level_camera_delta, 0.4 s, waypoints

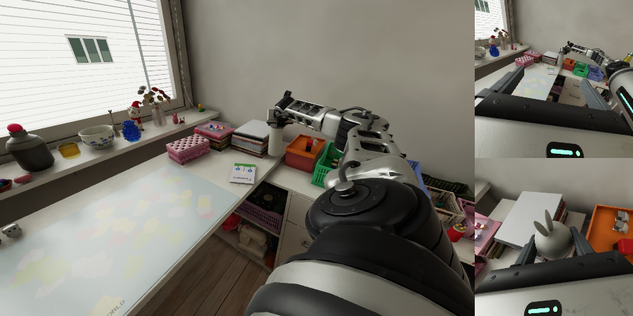R 187 287 799, 7 58 81, 100 0 -9, 62. L -263 94 5, 36 7 93, 93 3 -37, 110. Camera 473, 0 51 86, 100 0 0

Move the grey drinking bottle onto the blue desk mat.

R408496392497473500490 L511555552500499500500
